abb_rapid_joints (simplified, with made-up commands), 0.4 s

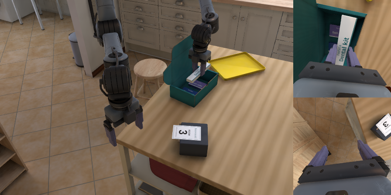R joints 10 7 28 88 5 -101 -34, 439 -482 272, 0 0 -100, 0 100 0, 94. L joints -7 18 -39 96 -41 -77 1, 244 96 126, -1 3 -100, 99 15 0, 33. Torso joints 786. Base. Camera 952 -778 904, -61 46 -64, 65 76 -7
T_ROB_R: MoveAbsJ [10.2,6.7,28.3,88.4,5.1,-100.6,-34.0], v10, fine, tool0;
T_ROB_R: g_MoveTo 94.0;
T_ROB_L: MoveAbsJ [-7.0,18.5,-39.2,95.7,-41.3,-77.0,1.0], v10, fine, tool0;
T_ROB_L: g_MoveTo 32.9;
Set_torso [786.4];
Set_base [0.0,0.0,0.0];

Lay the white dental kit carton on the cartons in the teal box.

T_ROB_L: MoveAbsJ [-5.9,19.3,-41.9,94.7,-38.5,-74.0,1.5], v30, fine, tool0;
T_ROB_L: g_MoveTo 30.4;
